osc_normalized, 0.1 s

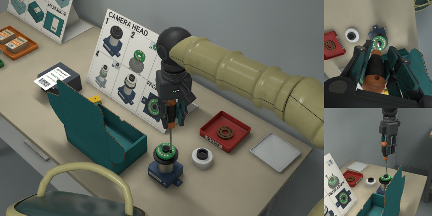R 594 180 1060, 0 1 -100, -72 70 1, 30. Camera -58 -207 1832, 60 39 -70, 54 -84 1

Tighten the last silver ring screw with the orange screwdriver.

[0.000, 0.000, 0.000, -0.003, 0.001, -0.341, 0.60]
